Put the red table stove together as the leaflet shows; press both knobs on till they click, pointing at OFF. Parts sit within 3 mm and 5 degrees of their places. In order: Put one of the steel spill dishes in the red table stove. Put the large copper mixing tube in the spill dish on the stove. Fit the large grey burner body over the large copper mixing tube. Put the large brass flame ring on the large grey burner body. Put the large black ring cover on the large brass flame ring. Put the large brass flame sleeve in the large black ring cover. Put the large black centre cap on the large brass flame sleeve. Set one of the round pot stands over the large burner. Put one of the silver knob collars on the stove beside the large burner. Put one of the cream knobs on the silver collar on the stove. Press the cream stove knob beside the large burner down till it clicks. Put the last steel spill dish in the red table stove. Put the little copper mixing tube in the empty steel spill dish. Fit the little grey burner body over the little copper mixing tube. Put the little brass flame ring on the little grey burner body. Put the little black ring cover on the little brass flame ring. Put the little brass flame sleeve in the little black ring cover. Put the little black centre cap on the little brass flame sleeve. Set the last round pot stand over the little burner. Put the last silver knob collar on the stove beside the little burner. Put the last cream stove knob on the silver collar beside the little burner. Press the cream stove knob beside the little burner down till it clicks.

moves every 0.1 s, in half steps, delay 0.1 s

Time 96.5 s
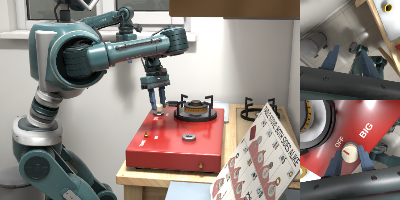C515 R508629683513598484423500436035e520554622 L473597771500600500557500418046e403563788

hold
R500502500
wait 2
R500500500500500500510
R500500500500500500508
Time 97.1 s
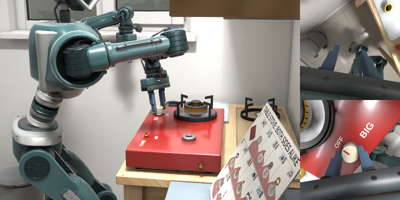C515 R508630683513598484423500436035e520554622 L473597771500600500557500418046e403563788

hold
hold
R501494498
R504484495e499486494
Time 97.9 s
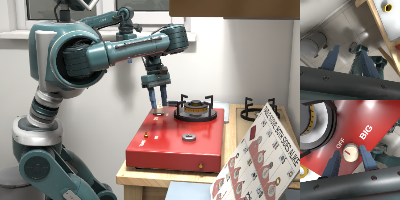C515 R509625682513598484423500436043e520551620 L473597771500600500557500418046e403563788

hold
R500500500500500500474
hold
hold
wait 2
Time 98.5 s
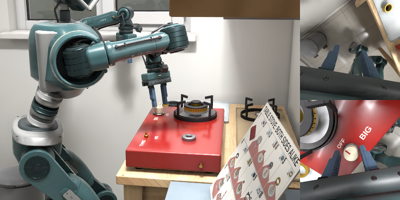C515 R509625682513598484423500436037e520551620 L473597771500600500557500418046e403563788

hold
hold
hold
R500502500
R500508500
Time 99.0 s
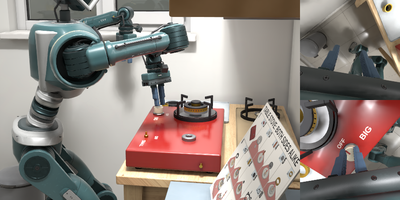C515 R509625682513598484423500436017e520551620 L473597771500600500557500418046e403563788

R500514500
R500518500
R501522498
R501528498
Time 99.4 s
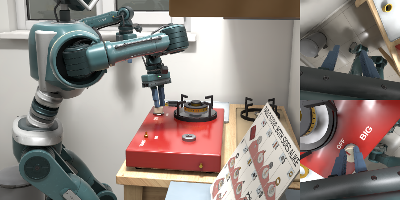C515 R509626682513598484423500436017e520552620 L472597771501600500557500418046e403563788

R503532497 L502502501499500502500
R503534497
hold
hold
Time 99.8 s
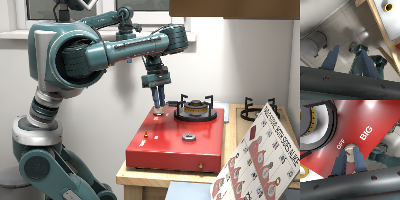C515 R509626682513598485423500436017e520552620 L472597771500600500557500418046e403563788

R501520498
R501502498
R503470497
R509436492501500498495
R537420474507496495500
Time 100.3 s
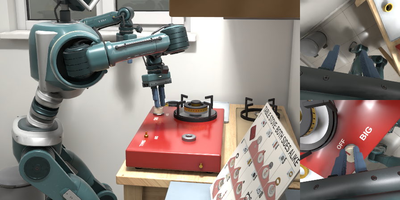C515 R509622682513598484423500436016e520549618 L473597772500600500557500418046e403563788

R569430450512492492500
R593454431518492491500
R600478425518490491500
R606494421518490491500 L500500500
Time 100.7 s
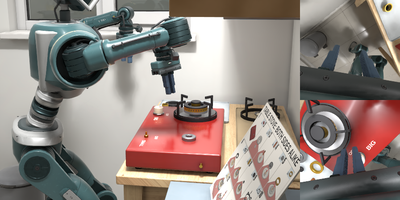C515 R524610671518598495426510433012e521545596 L473597771500600500557500418046e403563788

R606502421518490491500e484516384
R607504420519490490500
R606504421519490490500
R605512423520492491500
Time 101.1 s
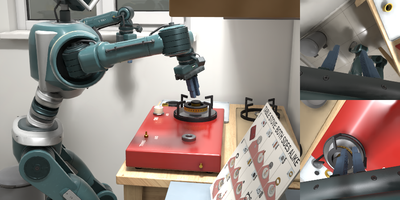C515 R547610654525596510433524430012e517550573 L473597771500600500557500418046e403563788

R605518423519492492500
R603532424519492492500
R598546428518492491500
R591566433518492491500
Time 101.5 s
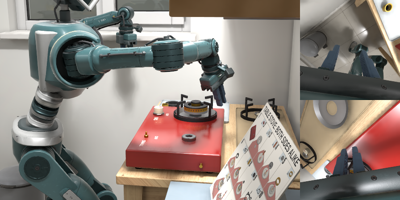C515 R569615638529592525438538431012e512558560 L473597771500600500557500418046e403563788

R582578438516494493500
R567582449512496495500
R553578461509496495500e503538505
R535560477507496498500e505528509 Le500498500
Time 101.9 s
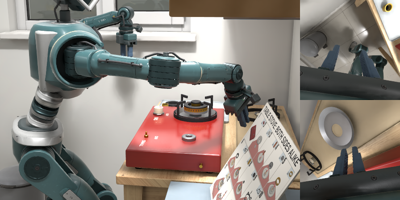C515 R585631626532588536443548433012e511568559 L473597771500600500557500418046e403564788

R521540486504498498500
R508518496
R501508498
hold
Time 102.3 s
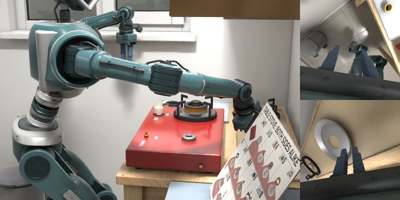C515 R588638623532587538444550434012e511571560 L473597771500600500557500418046e403563788

hold
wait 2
R500500503
hold
R499500502
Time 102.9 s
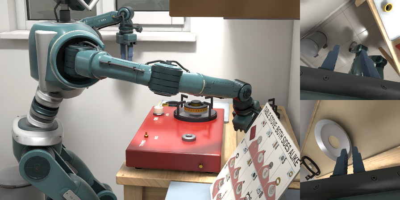C515 R589638624532587538444550434012e512571560 L473597771500600500557500418046e403563788

hold
hold
R505512507
R509528515
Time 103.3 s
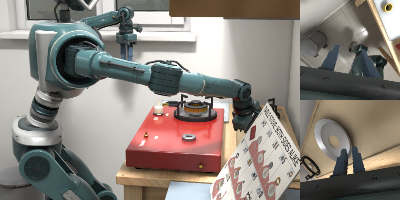C515 R589639624532587538444550434012e512571561 L473597771500600500557500418046e403563788

R514546524
R517552524
R514542521
R510528513500500500488
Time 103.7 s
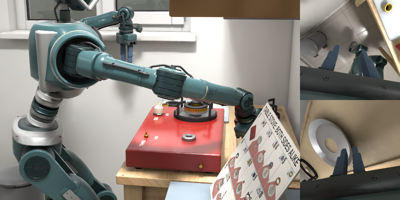C515 R592648629532587538444550434012e515576567 L473597771500600500557500418046e403563788

R505514504
hold
hold
R498504499
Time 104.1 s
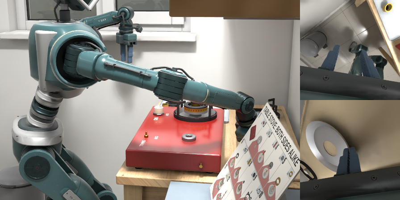C515 R592650630532586539444551434002e515578569 L473597771500600500557500418046e403563788

hold
hold
R498490499505500497500
R498472499512500489500
R498444499518500484500
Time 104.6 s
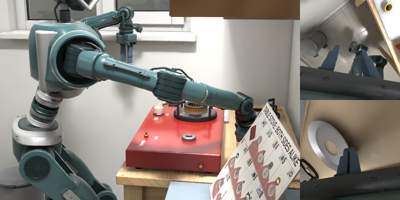C515 R592647630536583543447556437001e514577565 L473597771500600500557500418046e403563788

R494424498522500482500
R461416481516496487500
R422430462507492495500
R395446448501488498500
